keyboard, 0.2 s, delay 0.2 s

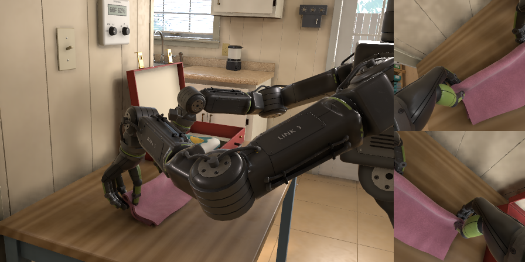R -62 420 1029, 23 96 -17, -91 27 31, 1, tips 16 42 122, 21 58 125, 4 58 124, -13 55 122, -28 56 109. L -140 422 837, 28 96 -5, 87 -28 -42, 2, tips 16 -41 123, 21 -59 125, 4 -58 125, -12 -54 122, -27 -56 109. Base. Camera 461, 1 27 96, 100 -4 0

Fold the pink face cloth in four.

R> a2 w1 x1 thumb 0 -3 1 index 1 2 1 little 0 1 0 L> a2 f1 w1 x2 thumb 0 4 1 index 0 -2 0 middle 0 -1 0 ring 0 -2 0 little 0 -1 0
